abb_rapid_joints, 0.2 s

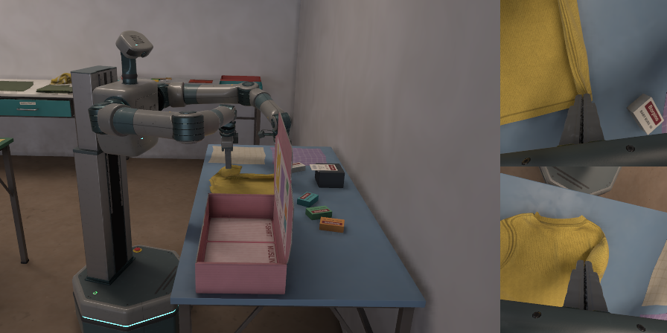R joints 96 23 -95 115 -84 69 -105, 491 30 89, -5 28 -96, -28 92 28, 2. L joints 95 15 -103 72 -89 94 -107, 703 129 48, -2 27 -96, -28 92 27, 2. Torso joints 610. Base. Camera 1037 -1705 752, -24 91 -34, 97 26 3
T_ROB_R: MoveAbsJ [96.1,23.3,-95.3,115.4,-84.0,68.6,-105.4], vmax, fine, tool0;
T_ROB_R: g_MoveTo 1.5;
T_ROB_L: MoveAbsJ [95.0,14.7,-103.5,72.1,-89.4,93.6,-106.9], vmax, fine, tool0;
T_ROB_L: g_MoveTo 1.9;
Set_torso [610.4];
Set_base [0.0,0.0,0.0];

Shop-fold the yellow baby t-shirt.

T_ROB_R: MoveAbsJ [93.7,28.2,-95.0,116.8,-85.2,66.2,-109.0], vmax, fine, tool0;
T_ROB_R: g_MoveTo 3.2;
T_ROB_L: MoveAbsJ [95.1,12.2,-104.7,71.1,-90.7,94.6,-105.5], vmax, fine, tool0;
T_ROB_L: g_MoveTo 3.5;
